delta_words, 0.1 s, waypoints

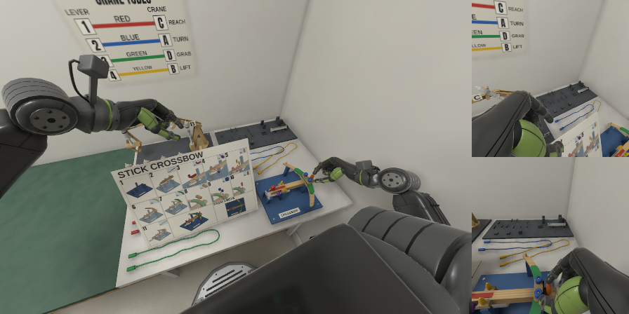R 309 497 342, -56 83 8, 8 -4 100, 10, tips 15 28 124, 16 62 124, 6 44 74, -10 40 66, -21 39 60. L -153 263 324, 67 75 5, 7 0 -100, 19, tips 15 -23 124, 15 -71 126, 6 -43 74, -10 -40 66, -21 -39 60. Base. Head -24 49. Camera 627, 0 75 66, 100 0 0

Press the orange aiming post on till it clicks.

R left 1 down 14 near 4 tipnear 2 open 5t500500500i496511503m500500500l499500499 L right 1 away 2 tipaway 0 close 1t501500500i500500500m500500500l499500499 B500500500 E501499
